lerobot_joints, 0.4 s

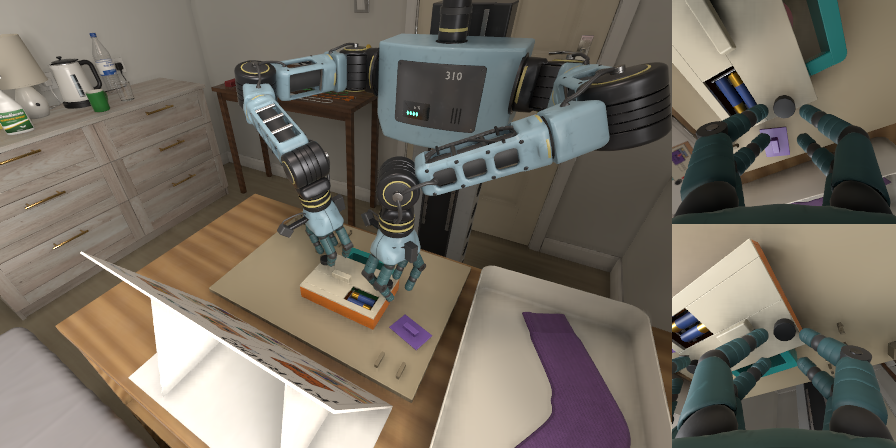R joints 93 31 -104 94 -78 76 -3, 449 -84 76, -16 10 -98, -45 -89 -1, 31, tips 19 -24 131, 19 24 131, -19 23 131, -19 -23 131. L joints 103 22 -117 94 100 -69 42, 472 71 73, 1 3 -100, -90 43 0, 31, tips 19 24 131, 19 -24 131, -19 -24 131, -19 23 131. Torso joints 629. Base. Camera 914 242 563, -67 -45 -59, -53 85 -4
{"right_j1.pos": 92.7, "right_j2.pos": 31.3, "right_j3.pos": -104.3, "right_j4.pos": 94.2, "right_j5.pos": -77.8, "right_j6.pos": 76.5, "right_j7.pos": -3.3, "right_grip.pos": 28, "right_thumb_x.pos": 18.8, "right_thumb_y.pos": -23.6, "right_thumb_z.pos": 130.8, "right_index_x.pos": 18.6, "right_index_y.pos": 23.8, "right_index_z.pos": 130.9, "right_middle_x.pos": -18.6, "right_middle_y.pos": 23.2, "right_middle_z.pos": 131.0, "right_ring_x.pos": -18.6, "right_ring_y.pos": -23.1, "right_ring_z.pos": 130.7, "left_j1.pos": 103.1, "left_j2.pos": 21.8, "left_j3.pos": -116.9, "left_j4.pos": 93.9, "left_j5.pos": 100.2, "left_j6.pos": -68.9, "left_j7.pos": 41.7, "left_grip.pos": 28, "left_thumb_x.pos": 18.8, "left_thumb_y.pos": 23.5, "left_thumb_z.pos": 130.8, "left_index_x.pos": 18.6, "left_index_y.pos": -24.0, "left_index_z.pos": 131.1, "left_middle_x.pos": -18.6, "left_middle_y.pos": -23.5, "left_middle_z.pos": 130.8, "left_ring_x.pos": -18.6, "left_ring_y.pos": 23.2, "left_ring_z.pos": 131.2, "t1.pos": 629.4, "forward.pos": 0.0, "left.pos": 0.0, "turn_left.pos": 0.0}

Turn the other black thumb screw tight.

{"right_j1.pos": 94.3, "right_j2.pos": 33.0, "right_j3.pos": -105.9, "right_j4.pos": 101.8, "right_j5.pos": -88.8, "right_j6.pos": 77.3, "right_j7.pos": -59.9, "right_grip.pos": 28, "right_thumb_x.pos": 18.1, "right_thumb_y.pos": -23.4, "right_thumb_z.pos": 130.8, "right_index_x.pos": 18.6, "right_index_y.pos": 23.9, "right_index_z.pos": 130.9, "right_middle_x.pos": -18.6, "right_middle_y.pos": 22.6, "right_middle_z.pos": 130.6, "right_ring_x.pos": -18.6, "right_ring_y.pos": -22.6, "right_ring_z.pos": 130.6, "left_j1.pos": 106.1, "left_j2.pos": 21.1, "left_j3.pos": -120.3, "left_j4.pos": 97.1, "left_j5.pos": 103.5, "left_j6.pos": -66.6, "left_j7.pos": 105.3, "left_grip.pos": 28, "left_thumb_x.pos": 18.8, "left_thumb_y.pos": 24.0, "left_thumb_z.pos": 130.8, "left_index_x.pos": 18.6, "left_index_y.pos": -24.1, "left_index_z.pos": 131.1, "left_middle_x.pos": -18.6, "left_middle_y.pos": -23.6, "left_middle_z.pos": 130.8, "left_ring_x.pos": -18.6, "left_ring_y.pos": 23.0, "left_ring_z.pos": 131.2, "t1.pos": 630.1, "forward.pos": -0.1, "left.pos": 0.1, "turn_left.pos": 0.0}
